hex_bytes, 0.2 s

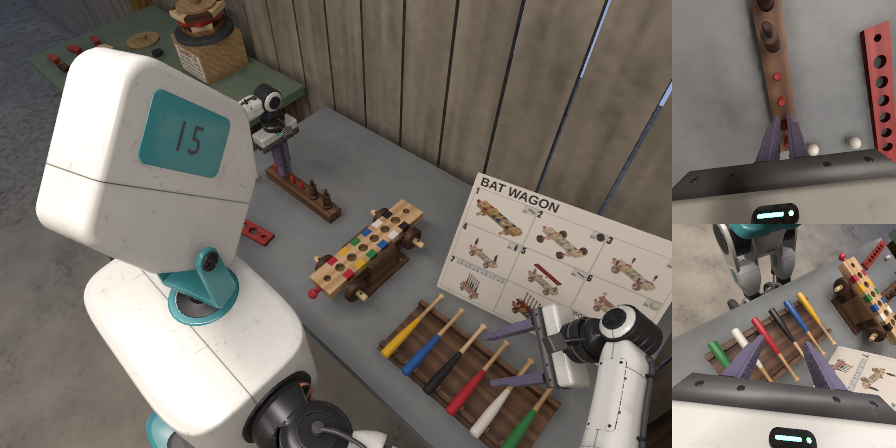R 234 836 349, -54 82 21, 2 -24 97, 73. L -237 922 1010, 0 100 0, -72 0 -70, 12. Base. Camera 987, -7 76 64, 100 9 0

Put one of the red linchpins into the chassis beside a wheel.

8008008008008008006D18247FE6F4800800800FF0800800800
